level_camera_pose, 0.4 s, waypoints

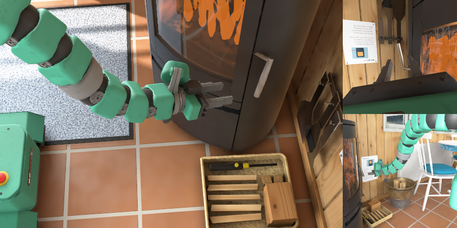R 106 987 607, 89 32 32, -39 20 90, 42. Camera 1532, -2 87 49, 100 2 0
R526747402589532532461520590042

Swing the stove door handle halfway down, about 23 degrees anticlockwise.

hold
